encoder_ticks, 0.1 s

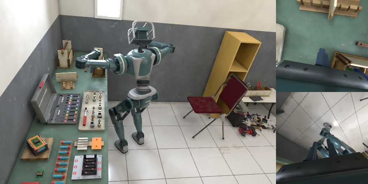R joints 90 79 -89 117 -74 94 94, 337 -326 116, -19 18 -96, -82 -57 6, 31. L joints 118 76 -119 134 81 -92 120, 343 334 116, 12 23 -96, 89 -46 0, 0. Torso joints 334. Base. Camera -1316 1152 1143, 62 -55 -56, -60 -79 11
3073,2950,1040,3376,1204,3116,3117,31,3391,2908,699,3577,2967,1002,3415,0,334,0,0,2048

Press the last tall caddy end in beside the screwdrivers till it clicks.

3072,2950,1039,3376,1203,3115,3116,31,3394,2912,701,3571,2971,1000,3404,0,334,0,0,2048
